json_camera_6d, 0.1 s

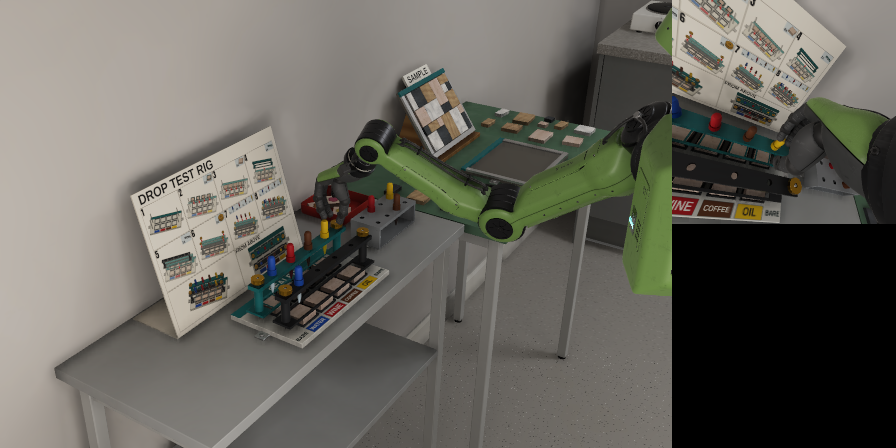R -6 -18 1780, 0 88 47, -67 -35 65, 23, tips 14 28 124, 23 66 125, 6 66 125, -10 40 66. Base. Camera 972, 0 -88 -47
{"arm": {"position": [-0.006, -0.018, 1.780], "rotation": [-0.738, 0.313, -0.598, -0.674, -0.348, 0.651], "gripper": 0.023, "thumb": [0.014, 0.028, 0.124], "index": [0.023, 0.066, 0.125], "middle": [0.006, 0.066, 0.125], "ring": [-0.010, 0.040, 0.066]}, "base": [0.000, 0.000, 0.000]}

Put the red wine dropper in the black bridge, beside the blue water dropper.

{"arm": {"position": [0.015, -0.039, 1.828], "rotation": [-0.832, 0.258, -0.490, -0.554, -0.396, 0.732], "gripper": 0.024, "thumb": [0.014, 0.027, 0.124], "index": [0.023, 0.066, 0.125], "middle": [0.006, 0.066, 0.124], "ring": [-0.010, 0.040, 0.066]}, "base": [0.000, 0.000, 0.000]}
